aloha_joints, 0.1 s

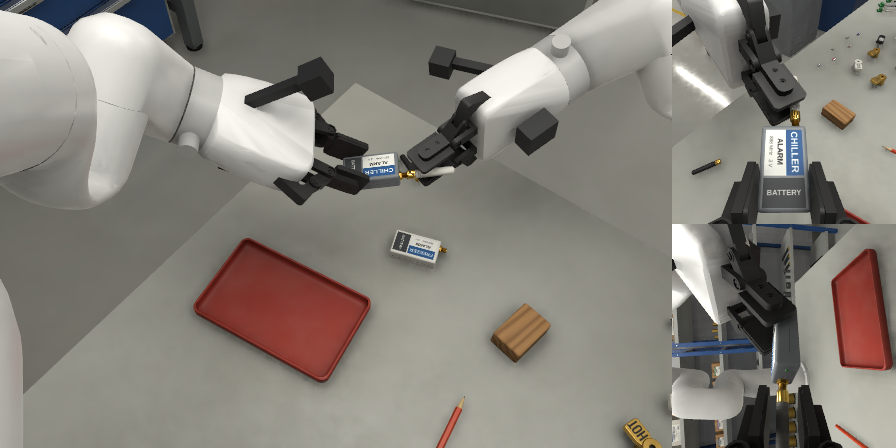R joints 26 50 -6 75 77 94 -38, 527 116 1028, -53 82 -23, 15 -17 -97, 19. L joints -38 13 30 123 57 71 -131, 519 214 1029, 0 -86 -51, -100 0 0, 34. Camera 101 216 1559, 54 1 -84, 0 -100 -1
[-0.659, 0.235, 0.520, 2.148, 0.988, 1.236, -2.281, 0.38, 0.449, 0.867, -0.102, 1.308, 1.338, 1.634, -0.672, 0.22]

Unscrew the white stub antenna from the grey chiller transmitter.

[-0.659, 0.237, 0.520, 2.147, 0.988, 1.238, -2.282, 0.00, 0.423, 0.996, -0.086, 1.086, 1.284, 1.755, -0.585, 0.22]
